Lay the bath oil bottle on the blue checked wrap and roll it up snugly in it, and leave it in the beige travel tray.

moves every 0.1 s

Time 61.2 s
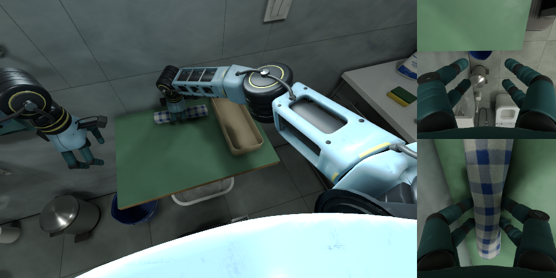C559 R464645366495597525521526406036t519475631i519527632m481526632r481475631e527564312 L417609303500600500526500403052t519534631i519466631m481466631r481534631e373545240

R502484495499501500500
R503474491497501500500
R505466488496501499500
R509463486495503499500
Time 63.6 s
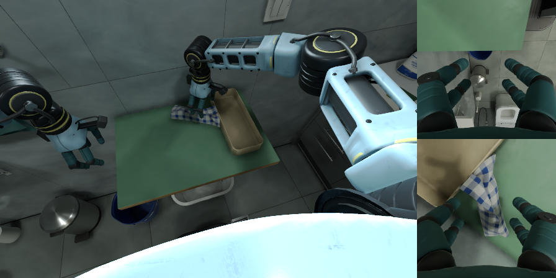C559 R490628363501600507458507409077t519454631i519546631m481547631r481453631e552552318 L417609303500600500526501403052t519534631i519466631m481466631r481534631e373545240

R489503503498490501500t500499500
R489504503498491500500
R489503503498491500500
R488503503498491500500
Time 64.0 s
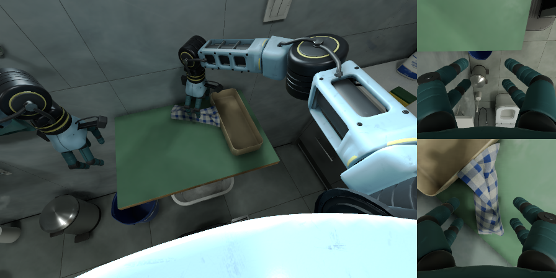C559 R485630364501600504468504405078t519453631i519547631m481547631r481453631e546554318 L417609303500600500526501403052t519534631i519466631m481466631r481534631e373545240

R489503503498491501500
R489504503498491500500
R490505503498491500500
R492509502499493500500
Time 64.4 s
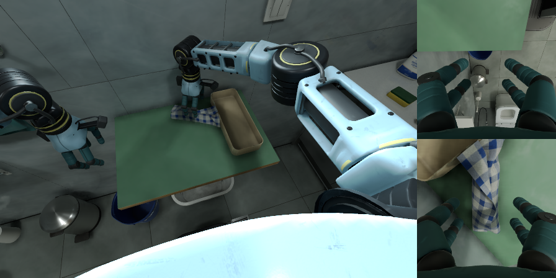C559 R481631366500600500479500402078t519453631i519547631m481547631r481453631e539557317 L417609303500600500526501403052t519534631i519466631m481466631r481534631e373545240

R495514501499495500500
R498519500
R500522500
R501523500
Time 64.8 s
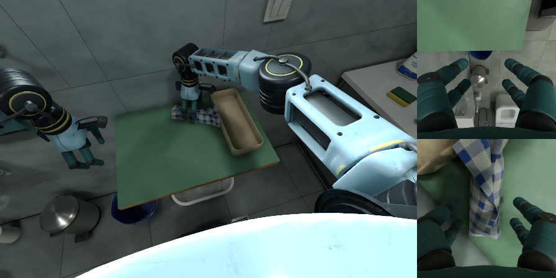C559 R480638366500600499482500402078t519453631i519547631m481547631r481453631e533561315 L417609303500600500526501403052t519534631i519466631m481466631r481534631e373545240

R501522500
R502519500
R502516499
R502512499
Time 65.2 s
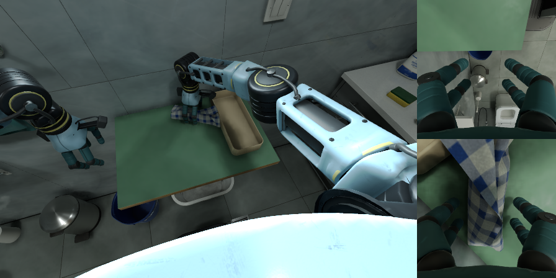C559 R480645367500600499482500402078t519453631i519547631m481547631r481453631e529565312 L417609303500600500526501403052t519534631i519466631m481466631r481534631e373545240

R502508499
R502504499
hold
hold
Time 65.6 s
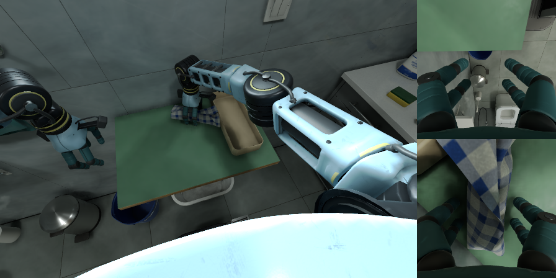C559 R480647367500600500482500402078t519453631i519547631m481547631r481453631e527567311 L417609303500600500526501403052t519534631i519466631m481466631r481534631e373545240

hold
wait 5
R502498497t500511500i500489500m500487500r500512500
R502498496
R502497496t500511500i500489500m500488500r500512500
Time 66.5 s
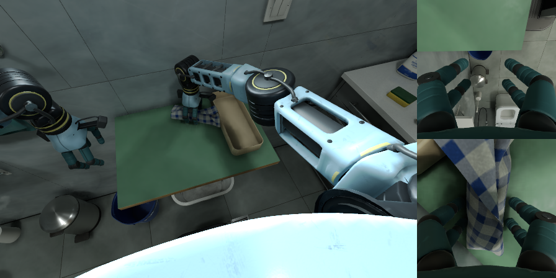C559 R480647366501600500482500402060t519462631i519538631m481537631r481462631e528567312 L417609303500600500526500403052t519534631i519466631m481466631r481534631e373545240

R502497496t500512500i500489500m500488500r500512500
R502497496t500512500i500488500m500488500r500512500
R501498496t500512500i500488500m500488500r500512500
R501498496t500513500i500487500m500488500r500513500
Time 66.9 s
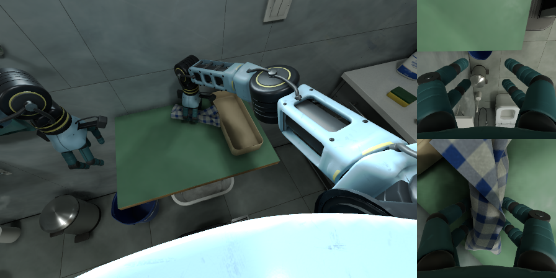C559 R480646365500600500482500402037t519474632i519528632m481527632r481474632e530566313 L417609303500600500526501403052t519534631i519466631m481466631r481534631e373545240

R501498496t500506500i500488500m500489500r500511500
R501498496t500512496i500483495m500484495r500516495
R501498496t500523491i500467487m500468487r500531487
R501498496t500531486i500457478m500458478r500541478
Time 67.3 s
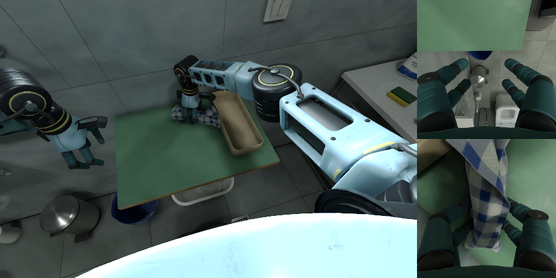C559 R480646365500600500482500402036t519476632i519528633m481527632r481475632e531565313 L417609303500600500526500403052t519534631i519466631m481466631r481534631e373545240

Rt500530487
R501498497
hold
hold
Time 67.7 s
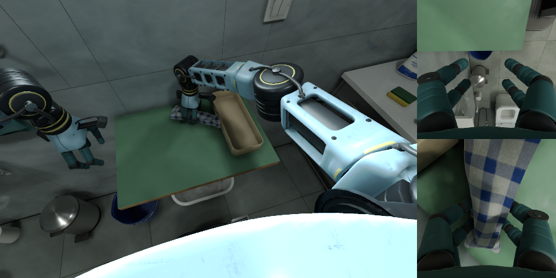C559 R480646364500600500482500402035t519477631i519528633m481527632r481476632e532565313 L417609302500600500526500403052t519534631i519466631m481466631r481534631e373545240

hold
R500496498
R497493496
R491489492
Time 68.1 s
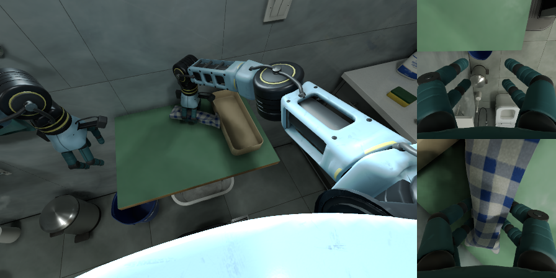C559 R479645364500600500482500402035t519477631i519528633m481527632r481476632e532565313 L417609302500600500526500403052t519534631i519466631m481466631r481534631e373545240

R485487486501499501500
R485487477502496501500
R488490469504493500500
R495494460505490500500
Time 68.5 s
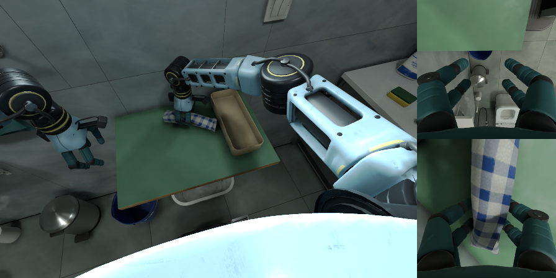C559 R474641356500600503487503401035t519477631i519528633m481527632r481476632e535561315 L417609302500600500526500403052t519534631i519466631m481466631r481534631e373545240

R500497454507488500500
R503499451507486500500
R504500450507485500500
R503501450507485500500
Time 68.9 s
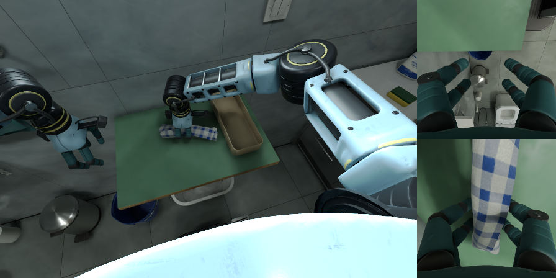C559 R474641340498599513503513401035t519477631i519528633m481527632r481476632e543557318 L417609303500600500526500403052t519534631i519466631m481466631r481534631e373545240

R503501451507485500500
R503502453507486500500e503491501
R504503457506488500500e498494500
R503505466504491500500e497497500
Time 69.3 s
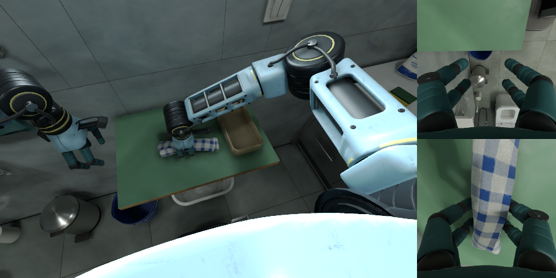C559 R475643324495598521519522404035t519477631i519528633m481527632r481476632e546554318 L417610303500600500526500403052t519534631i519466631m481466631r481534631e373545240

R503509475502495500500
R503509484
R503507490
R502504494
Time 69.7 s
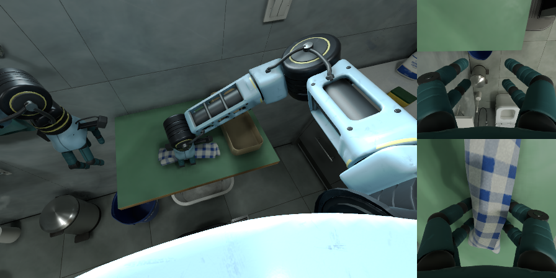C559 R475645319495597522522523405035t519477631i519528633m481527632r481476632e545555318 L417609303500600500526500403052t519534631i519466631m481466631r481534631e373545240

hold
hold
hold
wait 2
R501499500
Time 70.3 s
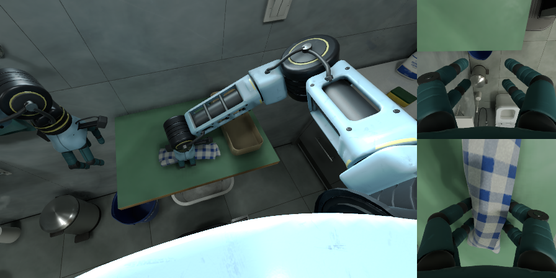C559 R475646319495597522522522405035t519477631i519528633m481527632r481476632e545555318 L417609303500600500526500403052t519534631i519466631m481466631r481534631e373545240

R501499501
hold
hold
hold
R501499499
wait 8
R501500499t500528488i500458480m500459480r500539480
Rt500519492i500467486m500468486r500529487
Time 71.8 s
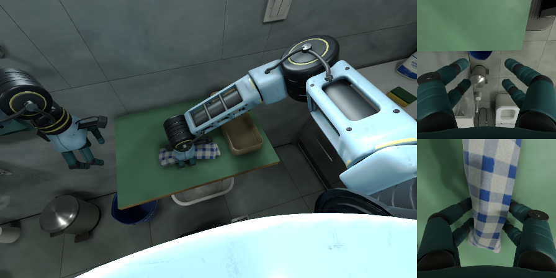C559 R475646319495597522522522405035t519477631i519528633m481527632r481476632e545555318 L417609303500600500526500403052t519534631i519466631m481466631r481534631e373545240

Rt500502498i500489496m500490496r500508497
Rt500490500i500505498m500506499r500491499
Rt500488500i500508498m500509499r500489499
Rt500488500i500510499m500511499r500488499
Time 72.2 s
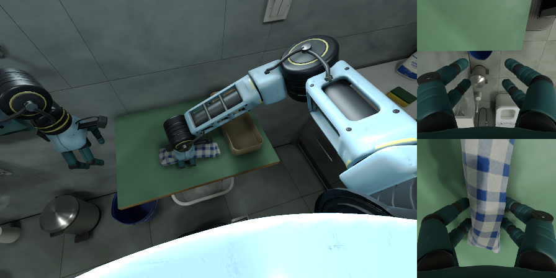C559 R475646319495597522522522405049t519467631i519532631m481532631r481468631e544555318 L417609303500600500526501403052t519534631i519466631m481466631r481534631e373545240

Rt500495500i500505500m500506500r500494500
Rt500499500m500502500r500499500
R501498499t500501500
R502494497m500499500
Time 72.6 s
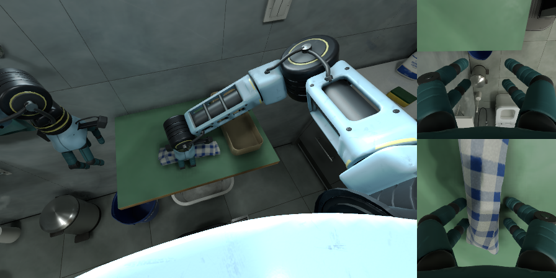C559 R475645319495597522522522405056t519464631i519536631m481536631r481465631e544555318 L417609303500600500526500403052t519534631i519466631m481466631r481534631e373545240

R502489495
R503482491503500501500
R504477489507500501500
R504473488513500502500
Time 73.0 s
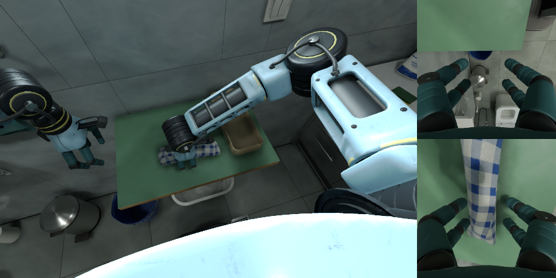C559 R476639316494596527522527406055t519464631i519536631m481535631r481465631e546552318 L417609303500600500526500403052t519534631i519466631m481466631r481534631e373545240

R504473488517500504500
R503477490517500504500
R502482492514500504500
R501489496
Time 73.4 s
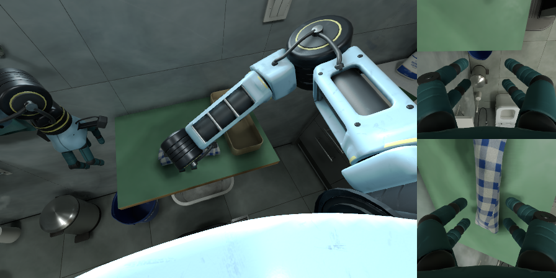C559 R476631314489589544520545413055t519464631i519536631m481535631r481465631e544548318 L417609303500600500526500403052t519534631i519466631m481466631r481534631e373545241

R501495498504500501500e495496499
R501499499
hold
hold
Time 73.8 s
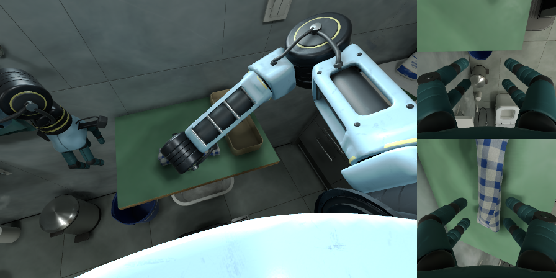C559 R476631314489588546520547414055t519464631i519536631m481535631r481465631e543547318 L417609303500600500526500403052t519534631i519466631m481466631r481534631e373545240

R502501499503500500500t500506500i500494500m500494500r500506500
R502502499506500501500t500512500i500488500m500488500r500512500
R501503499509500502500t500512500i500488500m500488500r500512500
R500503500511500503500t500512500i500488500m500488500r500512500
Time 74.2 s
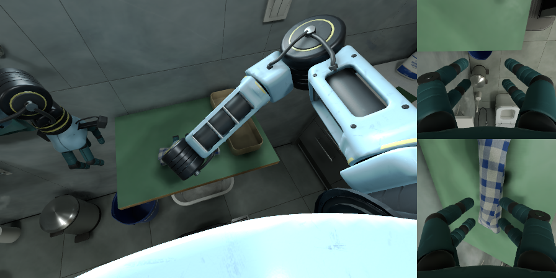C559 R476632314488585552519553418033t519476631i519525631m481525631r481475631e542547318 L417609303500600500526500403052t519534631i519466631m481466631r481534631e373545240

R501504500513500503500t500511500i500488500m500488500r500512500
R501504500514500503500t500503499i500495499m500494499r500505499
R501504499514500503500t500511496i500483494m500483494r500517494
R501504499514500503500t500503499i500495498m500495498r500505498
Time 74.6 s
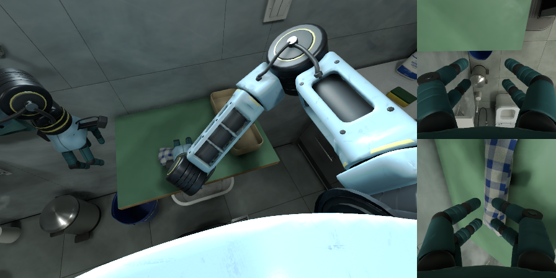C559 R476633314485574565517567427009t519487629i519512629m481511629r481488629e537550317 L417609303500600500526501403052t519534631i519466631m481466631r481534631e373545240

R501504500513500503500t500511497i500485494m500485494r500515494
R501504500513500503500t500498501i500501501m500501501r500499501e483508495
R501504500512500503500t500506498i500490497m500490497r500510497
R501505500510500502500t500495503i500508504m500508504r500493504
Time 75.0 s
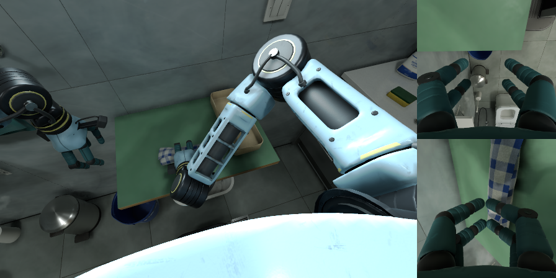C559 R476634315483563575514577438000t519491628i519505627m481506628r481493628e531553315 L417609303500600500526500403052t519534631i519466631m481466631r481534631e373545241

R501508501506500501500i500508504
R500511505503500501500
R497510520r500496501
R493507535t500499500
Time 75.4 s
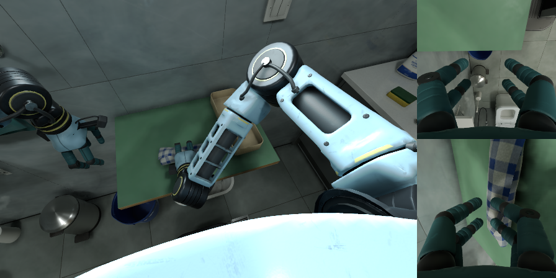C559 R475637319482560578514580442012t519486631i519514631m481514631r481486631e529556315 L417609303500600501526501403052t519534631i519466631m481466631r481534631e373545241

R490502550e510491504
R488501558e510489504
R487500562i500504501e508491503
R488500561i500505501m500505501e506496502
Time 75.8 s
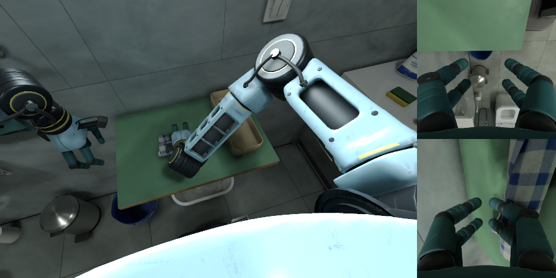C559 R470638339482560578514580442010t519486631i519511630m481511630r481486631e532553316 L417609303500600501526501403052t519534631i519466631m481466631r481534631e373545241

R491500548i500505502m500506502e503498501
R494499533i500506502m500506502
R497493517m500505502
R500487505m500504501
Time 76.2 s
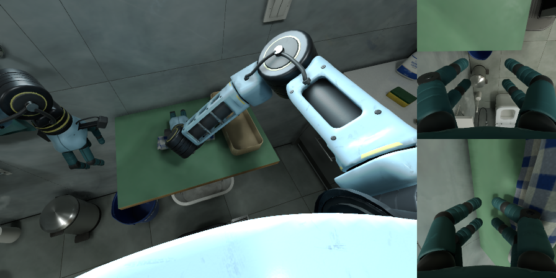C559 R468637350482561578514580441015t519485631i519516632m481516632r481486631e534552316 L417610303500600500526500403052t519534631i519466631m481466631r481534631e373545241

R505486483
R510490460i500499499m500499499
R513497445i500498499m500497499e496501499
R514502443e490505497
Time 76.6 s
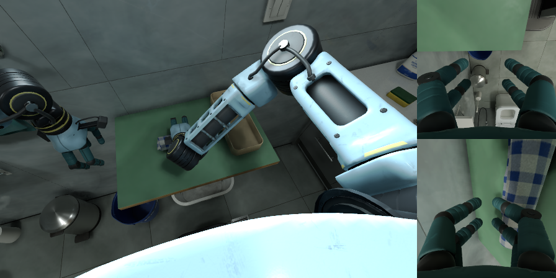C559 R471634337482560578514580441014t519485631i519516631m481516631r481486631e534550316 L417609303500600500526500403052t519534631i519466631m481466631r481534631e373545240

R510504459
R506502479i500499500
hold
hold
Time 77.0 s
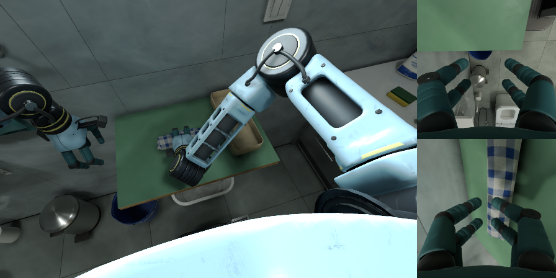C559 R473634329482560578514580442014t519485631i519515631m481515631r481486631e532551316 L417609303500600500526500403052t519534631i519466631m481466631r481534631e373545240

hold
R500506502
R499510508
R496511522
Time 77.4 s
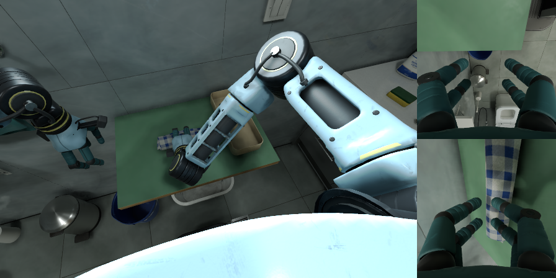C559 R472637331482560578514580442013t519485631i519515631m481515631r481486631e532552316 L417609303500600501526501403052t519534631i519466631m481466631r481534631e373545241

R493506536
R491502545
R491500549e503497501
R490500549m500503501e500499500
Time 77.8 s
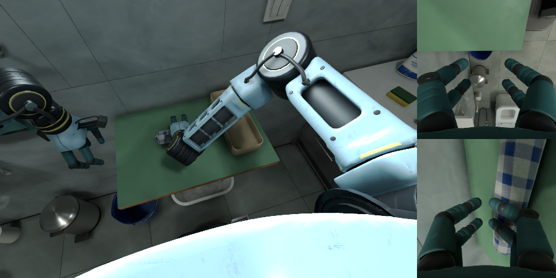C559 R469637347482560578514580441010t519485631i519511630m481511630r481486631e533552316 L417609303500600501526501403052t519534631i519466631m481466631r481534631e373545241

R490500548i500505502m500505502e497500499
R492500539
R495499528499500500500i500506502m500506502
R498489515495500499500
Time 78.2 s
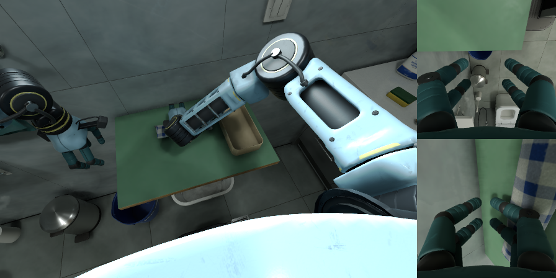C559 R466638360483561577514579441013t519485631i519514631m481514631r481486631e533553316 L417610303500600500526501403052t519534631i519466631m481466631r481534631e373545240

R499479507492500499500i500505501m500506501
R500478502493499499500i500501500m500502500
R501487499i500499499m500499499
Ri500498499m500497499
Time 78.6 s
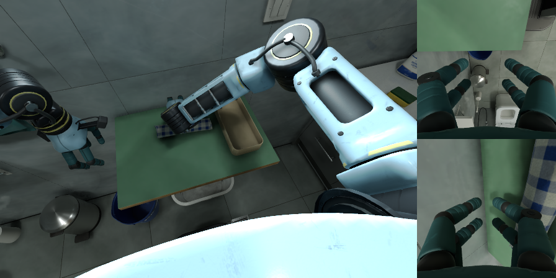C559 R465632360483567572516574435015t519485631i519516631m481516631r481486631e535548317 L417609303500600500526501403052t519534631i519466631m481466631r481534631e373545240

hold
hold
Ri500499500
Rt500496500i500503500m500504500r500496500
